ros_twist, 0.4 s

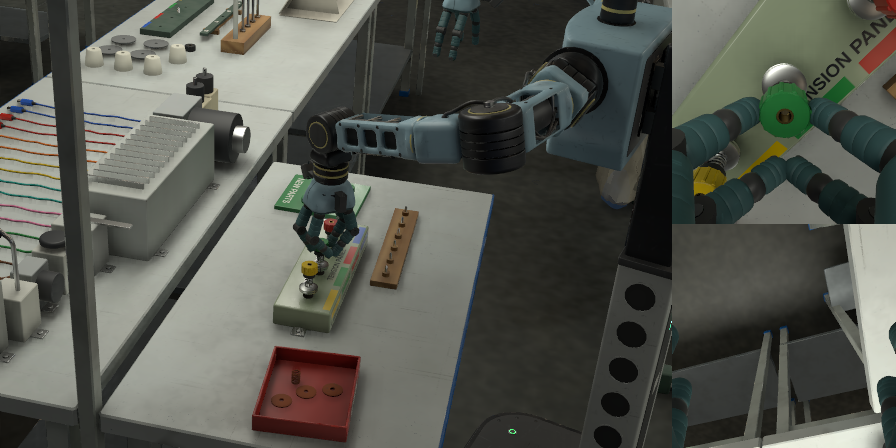R 426 -204 285, 0 0 -100, 0 100 0, 112, tips 19 -66 131, 19 66 131, -19 66 131, -19 -66 131. L 377 453 103, 0 0 -100, -55 -84 0, 21, tips 19 19 131, 19 -19 131, -19 -4 127, -19 7 127. Base. Camera -331 1830 981, 40 -79 -47, -88 -48 6

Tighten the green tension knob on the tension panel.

right_twist: {linear: {x: 0.000, y: 0.000, z: 0.000}, angular: {x: 0.00, y: 0.00, z: 0.00}}
right_gripper: {position: 0.112}
right_thumb: {thumb_x: 0.000, thumb_y: 0.000, thumb_z: 0.000}
right_index: {index_x: 0.000, index_y: 0.000, index_z: 0.000}
right_middle: {middle_x: 0.000, middle_y: 0.000, middle_z: 0.000}
right_ring: {ring_x: 0.000, ring_y: 0.000, ring_z: 0.000}
left_twist: {linear: {x: 0.033, y: 0.013, z: -0.001}, angular: {x: -0.01, y: 0.00, z: -1.91}}
left_gripper: {position: 0.007}
left_thumb: {thumb_x: 0.000, thumb_y: 0.015, thumb_z: 0.007}
left_index: {index_x: 0.000, index_y: -0.024, index_z: 0.012}
left_middle: {middle_x: 0.000, middle_y: -0.009, middle_z: 0.006}
left_ring: {ring_x: 0.000, ring_y: 0.009, ring_z: 0.006}
cmd_vel: {linear: {x: 0.000, y: 0.000}, angular: {z: 0.000}}
